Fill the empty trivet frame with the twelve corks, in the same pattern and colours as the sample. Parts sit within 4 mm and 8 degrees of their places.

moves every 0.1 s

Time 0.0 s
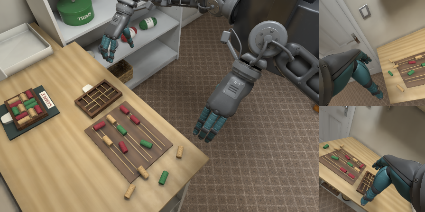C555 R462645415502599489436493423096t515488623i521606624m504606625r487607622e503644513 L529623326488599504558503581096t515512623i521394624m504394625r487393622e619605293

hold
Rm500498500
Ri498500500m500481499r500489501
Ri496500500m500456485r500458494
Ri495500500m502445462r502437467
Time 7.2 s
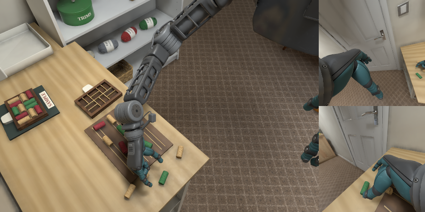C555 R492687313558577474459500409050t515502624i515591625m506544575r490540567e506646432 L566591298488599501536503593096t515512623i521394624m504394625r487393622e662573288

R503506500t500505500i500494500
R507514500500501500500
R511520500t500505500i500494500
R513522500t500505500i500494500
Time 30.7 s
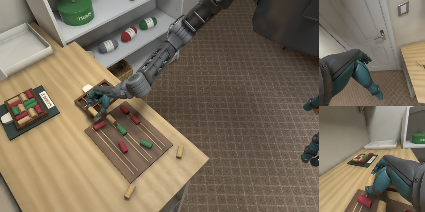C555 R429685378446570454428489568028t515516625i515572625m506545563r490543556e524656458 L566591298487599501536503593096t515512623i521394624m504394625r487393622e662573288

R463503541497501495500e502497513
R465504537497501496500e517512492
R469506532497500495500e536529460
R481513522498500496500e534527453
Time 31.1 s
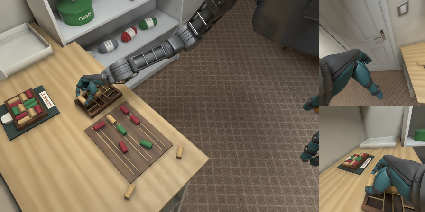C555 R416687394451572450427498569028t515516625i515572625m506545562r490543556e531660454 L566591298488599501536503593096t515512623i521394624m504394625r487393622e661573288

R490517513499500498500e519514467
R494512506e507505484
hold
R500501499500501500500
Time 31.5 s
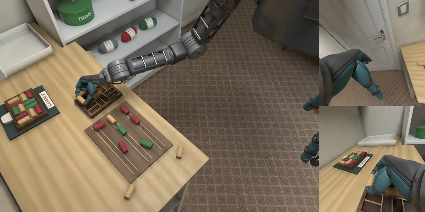C555 R413691396452572450427498569028t515516625i515572625m506545562r490543556e536664445 L566591298488599501536503593096t515512623i521394624m504394625r487393622e662573288

hold
hold
R499501501e504503492
R499504503499499499500e509505484
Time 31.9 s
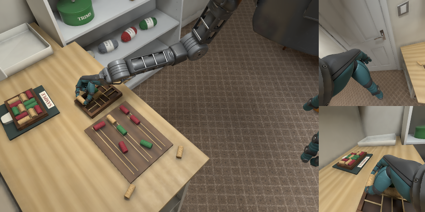C555 R413691397452572451428499569028t515516625i515572625m506545562r490543556e536664444 L566591298488599501536503593096t515512623i521394624m504394625r487393622e662573288

R500508503e508504485
R500509502
R500508501
R500506501
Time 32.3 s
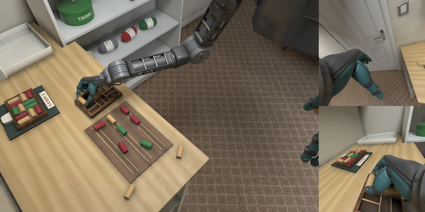C555 R413694398452572450427500569028t515516625i515572625m506545562r490543556e539665440 L566591298488599501536503593096t515512623i521394624m504394625r487393622e662573288

hold
hold
R500500499
hold
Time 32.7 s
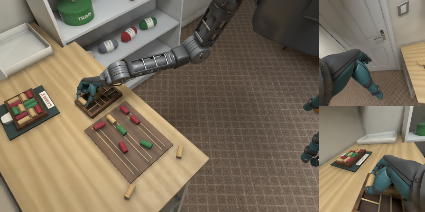C555 R413695398452572450427500569028t515516625i515572625m506545562r490543556e539665440 L566591298488599501536503593096t515512623i521394624m504394625r487393622e662573288

hold
hold
Rt500506499i501494499
Rt500501500i500499500
Rt500498500i500502500
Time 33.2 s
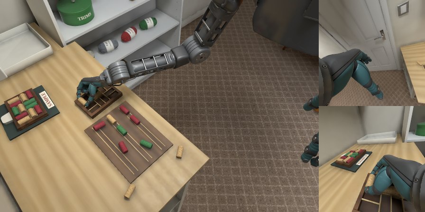C555 R413695398452572450427500569029t514515625i515573625m506545562r490543556e539665440 L566591298488599501536503593096t515512623i521394624m504394625r487393622e662573288

Rt500496500i500504500
Rt500493500i500510500m500499502r500499502
Rt500490500i500513500m500499506r500499505
Rt500494500r500499505
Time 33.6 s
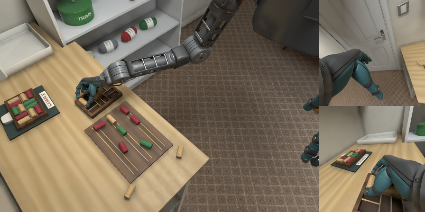C555 R413695398452572450427500569041t514508625i515583626m506544565r490542558e539665440 L566591298488599501536503593096t515512623i521394624m504394625r487393622e662573288

Rt500498500m500500506r500499506
R501496500t501501500i500501500m500500506r500499505
R502488498m500499505r500499504
R508482493500501500500
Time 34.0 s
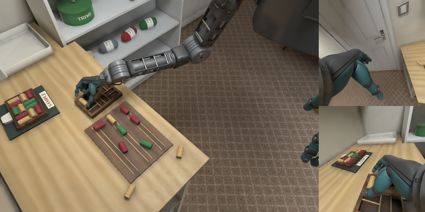C555 R414693397452572450427500569045t515506625i515588626m506544573r490541565e539665440 L566591298488599501536503593096t515512623i521394624m504394625r487393622e662573288

R520482483499503500500r500500501
R531486474499505500500m500500501r500500501
R537491468499505501500e517504496
R538494466499505501500e508501509
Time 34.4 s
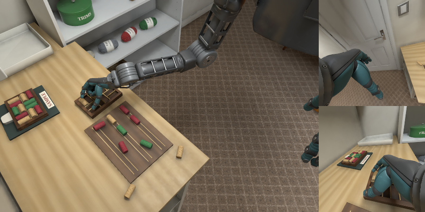C555 R425687387449571452431500573044t515506625i515588626m506543574r490540566e545667437 L566591298488599501536503593096t515512623i521394624m504394625r487393622e662573288

R539497468499505501500e501500514
R539498467499505501500e496499511
R540500466499505501500e495499505
R539500466499505500500e495499498
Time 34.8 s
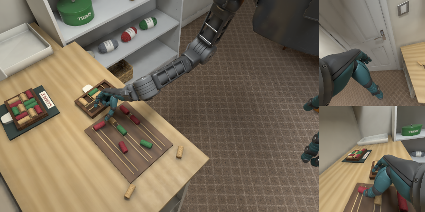C555 R441686373444570455437500578044t515506625i515588626m506543574r490540566e545667441 L566591298488599501536503593096t515512623i521394624m504394625r487393622e662573288

R539501466499505500500e495499492
R538501466499505501500e496499487
R538503465499505501500e498500481
R537505465499506500500e493499479
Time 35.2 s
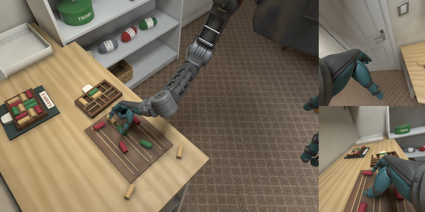C555 R457687359440569459444500583044t515506625i515588626m506543574r490540566e544667436 L566591298488599501536503593096t515512623i521394624m504394625r487393622e661573288

R533507466499506501500e490497477
R524508471499505501500e495498476
R512511479499503500500e500499479
R503510487500502500500
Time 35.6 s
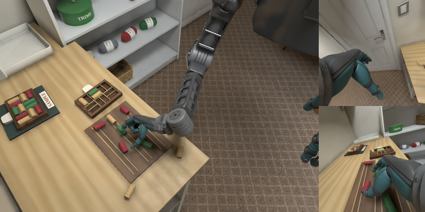C555 R467690346437568462450501587044t515506625i515588626m506543574r490540566e541666427 L566591298488599501536503593096t515512623i521394624m504394625r487393622e661573288

R499505495
hold
hold
R496505498t499503500i500496500
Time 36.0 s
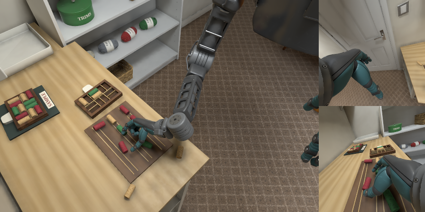C555 R467692345436568463451501587044t515506625i515588626m506543574r490540566e541666425 L566591298488599501536503593096t515512623i521394624m504394625r487393622e661573288

R493510494
R491512493t500503500i500496500
R492512494t500503500i500496500
R494509496i500496500
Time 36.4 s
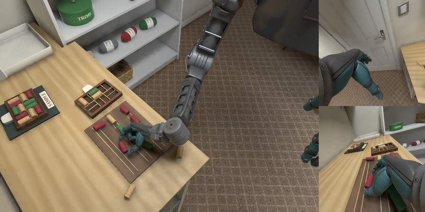C555 R464696343436568463451501587038t515510625i515583626m506543574r490540566e540665422 L566591298488599501536503593096t515512623i521394624m504394625r487393622e662573288

R496505497t500503500i500495500
Rt500503500i500495500
Rt500503500i500495500
Rt500503500i500494500
